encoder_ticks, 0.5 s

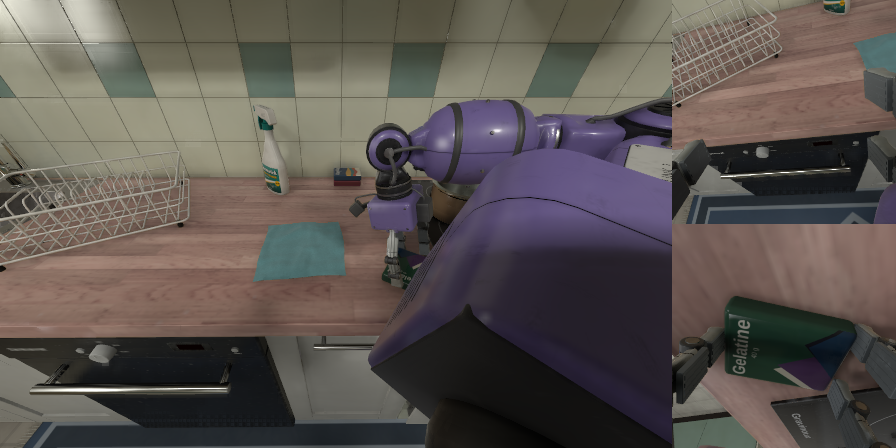R joints -49 74 77 135 -77 101 23, 206 -445 26, -30 1 -95, -2 -100 0, 99. L joints 80 58 2 139 -99 88 26, 504 40 248, 53 -68 -51, -80 -60 -3, 128. Torso joints 350. Camera 168 -76 379, 40 -70 -59, -87 -49 0
1493,2889,2926,3585,1178,3203,2306,99,2955,2706,2071,3628,917,3049,2349,128,350

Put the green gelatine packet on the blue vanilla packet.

1501,2886,2988,3583,1219,3253,2315,97,2955,2706,2071,3628,917,3049,2350,128,350
